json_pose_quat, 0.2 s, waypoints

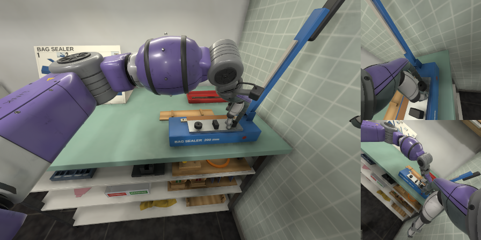R 338 -152 261, 0 -1 -100, 80 60 -1, 96, tips 15 -12 123, 21 106 124, 4 106 125, -13 107 122. L 577 -15 81, -1 0 -100, -86 51 1, 19, tips 16 -23 125, 15 -70 125, 6 -44 64, -10 -42 57. Base. Head 22 37. Camera 215 32 335, 74 30 -61, 37 -93 0
{"right": {"position": [0.338, -0.152, 0.261], "rotation": [0.001, -0.447, -0.894, 0.003], "gripper": 0.096, "thumb": [0.015, -0.012, 0.123], "index": [0.021, 0.106, 0.124], "middle": [0.004, 0.106, 0.125], "ring": [-0.013, 0.107, 0.122]}, "left": {"position": [0.577, -0.015, 0.081], "rotation": [0.003, 0.497, -0.868, -0.003], "gripper": 0.019, "thumb": [0.016, -0.023, 0.125], "index": [0.015, -0.070, 0.125], "middle": [0.006, -0.044, 0.064], "ring": [-0.010, -0.042, 0.057]}, "base": [0.000, 0.000, 0.000], "head": [0.380, 0.651]}

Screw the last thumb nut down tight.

{"left": {"position": [0.578, -0.016, 0.081], "rotation": [-0.001, 0.698, -0.716, -0.002], "middle": [0.006, -0.043, 0.071], "ring": [-0.010, -0.041, 0.063]}}
